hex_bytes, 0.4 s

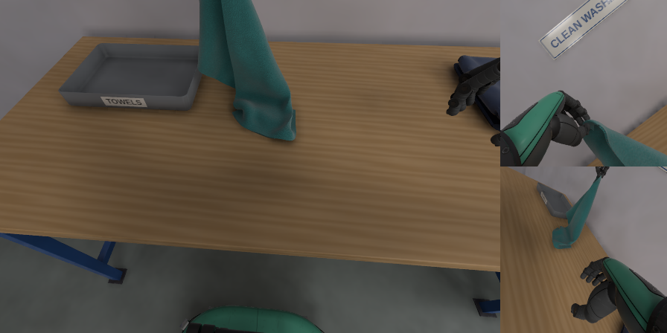R 326 244 250, -4 100 7, -50 -8 86, 51, tips 14 14 125, 21 80 126, 4 81 125, -13 81 122, -28 83 109. L -76 73 594, 14 81 56, -19 58 -79, 1, tips 15 -41 122, 21 -58 125, 4 -57 125, -12 -52 121, -27 -54 109. Base. Head 5 45. Camera 447, -1 82 58, 100 1 0

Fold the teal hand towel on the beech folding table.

800800800800800800763800800800800800800800800800800800800800800800800800800800800800FFF800800800800800800800800800800800800800800800800800800800800
